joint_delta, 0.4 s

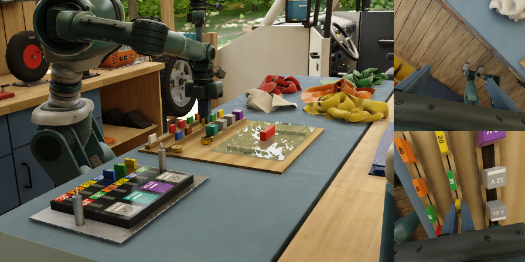R joints 85 36 -102 104 -98 76 5, 434 -134 40, 0 0 -100, 89 -45 0, 8. L joints -30 126 29 110 118 -75 34, 411 325 234, 0 0 -100, 0 -100 0, 110. Torso joints 438. Base. Camera 468 -1590 435, -4 96 -29, 100 3 -3

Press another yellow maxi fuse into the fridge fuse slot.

R526540515542521527533492 L501500500501500500501500 B500500500
